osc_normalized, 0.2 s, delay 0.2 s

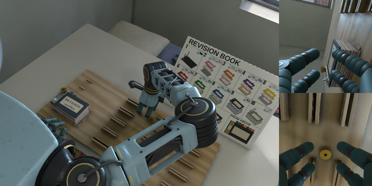R 516 -185 67, 0 1 -100, 100 3 0, 33, tips 19 -25 131, 19 24 131, -19 25 131, -19 -25 131. L 266 44 105, 99 -7 -10, -11 -17 -98, 17, tips 19 17 131, 19 -16 131, -19 -16 131, -19 16 131. Base. Camera -67 -373 897, 60 24 -77, 47 -88 9

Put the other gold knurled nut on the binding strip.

[-0.002, -0.006, -0.117, -0.018, -0.007, -0.014, 0.42, 0.000, 0.000, 0.000, 0.000, 0.000, 0.000, 0.000, 0.000, 0.000, 0.000, 0.000, 0.000, 0.000, 0.000, 0.000, 0.000, 0.000, 0.000, 0.70, 0.000, 0.000, 0.000, 0.000, 0.000, 0.000, 0.000, 0.000, 0.000, 0.000, 0.000, 0.000, 0.000, 0.000, 0.000]
